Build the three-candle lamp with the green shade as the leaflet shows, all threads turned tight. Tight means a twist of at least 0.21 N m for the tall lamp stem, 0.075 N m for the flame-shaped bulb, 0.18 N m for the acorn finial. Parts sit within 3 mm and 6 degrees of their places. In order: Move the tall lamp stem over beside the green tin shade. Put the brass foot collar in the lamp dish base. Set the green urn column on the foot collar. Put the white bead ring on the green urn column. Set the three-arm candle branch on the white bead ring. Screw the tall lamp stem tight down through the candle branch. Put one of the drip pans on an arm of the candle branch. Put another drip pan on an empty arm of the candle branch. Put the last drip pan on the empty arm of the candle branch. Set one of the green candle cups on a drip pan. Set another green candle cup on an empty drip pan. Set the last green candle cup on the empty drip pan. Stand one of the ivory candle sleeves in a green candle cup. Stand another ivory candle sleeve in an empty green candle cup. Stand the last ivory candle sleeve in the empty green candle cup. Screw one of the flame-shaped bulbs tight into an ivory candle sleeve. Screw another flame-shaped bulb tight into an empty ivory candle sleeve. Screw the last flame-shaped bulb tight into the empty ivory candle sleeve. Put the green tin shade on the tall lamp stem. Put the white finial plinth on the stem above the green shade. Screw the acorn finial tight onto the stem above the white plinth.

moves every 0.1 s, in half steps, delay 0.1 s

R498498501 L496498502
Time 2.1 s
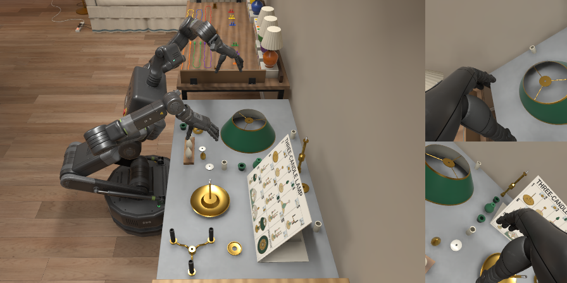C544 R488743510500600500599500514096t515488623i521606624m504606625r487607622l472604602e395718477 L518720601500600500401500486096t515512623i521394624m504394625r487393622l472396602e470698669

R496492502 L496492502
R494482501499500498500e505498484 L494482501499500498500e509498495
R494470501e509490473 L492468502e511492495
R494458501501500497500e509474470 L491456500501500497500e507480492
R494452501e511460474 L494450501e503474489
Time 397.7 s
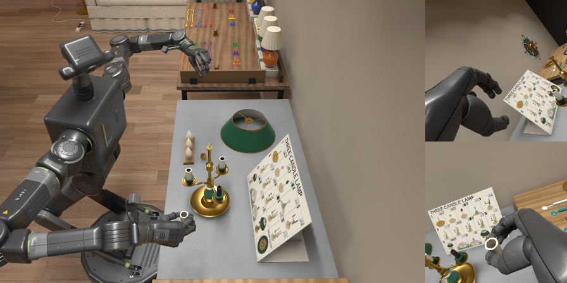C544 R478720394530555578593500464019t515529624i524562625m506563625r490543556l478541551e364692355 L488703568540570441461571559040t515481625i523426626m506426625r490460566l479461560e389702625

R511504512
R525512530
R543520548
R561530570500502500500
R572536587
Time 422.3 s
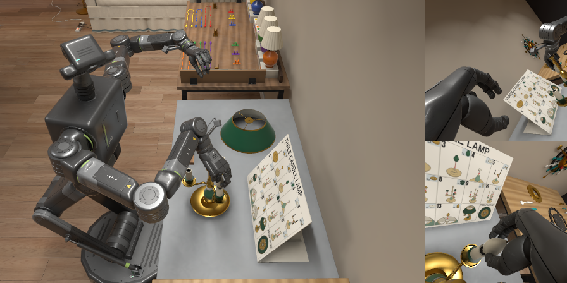C544 R506741449502600497574497433024t515527624i524565626m506566625r490543555l478542551e455704395 L489703568540570441461571559040t515481625i523426626m506426625r490460566l479461560e389702625

R499500498501486502500t500499500i500501500m500501500e494486488
R499500498502472504500t500498500i500502500m500502500
R498502496505442504500t500498500i500502500m500503500
R498500496505412504500t500497500i500503500m500503500
R497498495504396503500m500503500e445500427
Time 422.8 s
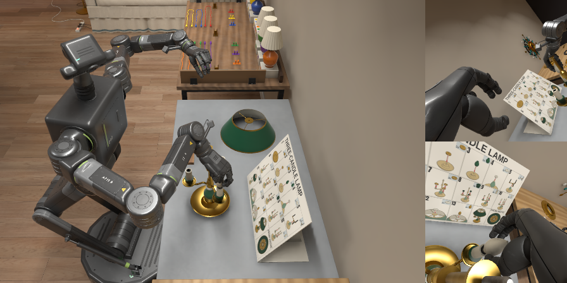C544 R506742449500600499591500459029t515524624i524568626m505569625r490543555l478542551e452703389 L489703568540570441461571558040t515481625i523426626m506426625r490460566l479461560e389702625

R498498496503394501500t500499500i500502500m500501500r500500501
R501498497502398499500i500502500r500499502l500499501
R502496499502402499500r500498506l501498505
R501498497502402499500m501500500r500499505l500498504
R503498496504406498500r500499503l501498506
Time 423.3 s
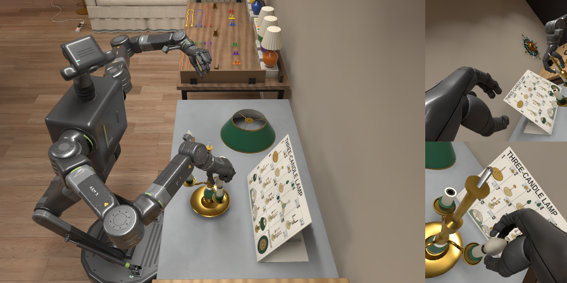C544 R506742449499600499591502541033t515522624i524571626m505571625r490541558l478541552e440704375 L489703568540570441461571558040t515481625i523426626m506426625r490460566l479461560e389702625

R503498496502406499500r500500502
R501498497502406499500r500500502l501499504
R500498500502404499500r500500502
R502498499502396499500r500500502e548504554
R500500500502408499500r500500502
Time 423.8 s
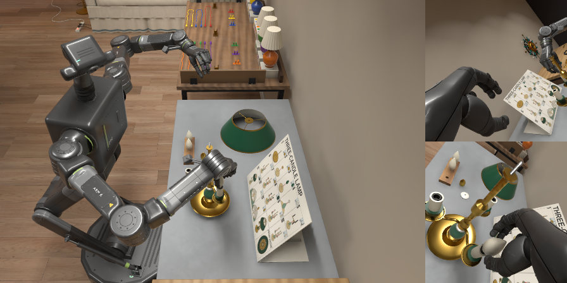C544 R506742449499600500520500598033t515523624i524571626m506571625r490541563l479539559e443708378 L489703568540570441461571559040t515481625i523426626m506426625r490460566l479461560e389702625

R499498498502448499500r500500502
hold
hold
hold
R497498499498502501500t500502500i500497500m500499500
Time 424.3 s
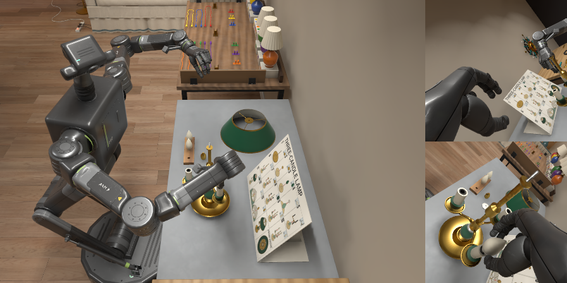C544 R506742449500600501487499599033t515522624i524571626m506571625r490541565l479539559e449708386 L489703568540570441461571559040t515481625i523426626m506426625r490460566l479461560e389702625

R497496499497506499500t500505500i500494500m500495500
R499496498499514498500t500502500i500498500m500499500
R499498498500528500500t501508498i499496499m500497499r500500499l500501499
R498500496500560500500t501513497i499495498m500496498r500500497l500500497
R496500497500588500500t501513496i499494498l501500497e456488449
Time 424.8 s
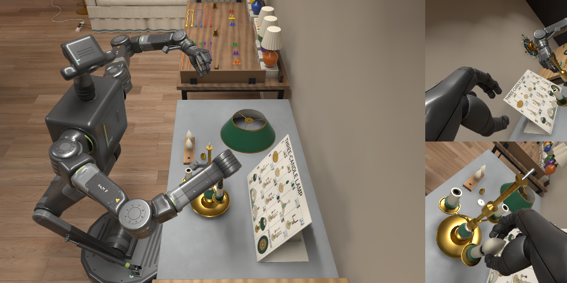C544 R506741449500600499498501600027t515525624i524567626m506568625r490541565l479539559e447708383 L489703568540570441461571558040t515481625i523426626m506426625r490460566l479461560e389702625

R497498499499598498500t502514496i499494498m500496498r500500497l501501497
R497498499499596498500i499493498m499495498r500500497l501501497
R498498501502594499500t503515496i499491498m499493498
R498498501502592499500t503516496r500500497l500500498e495494494
R498498501500596500500i499491498l500500498
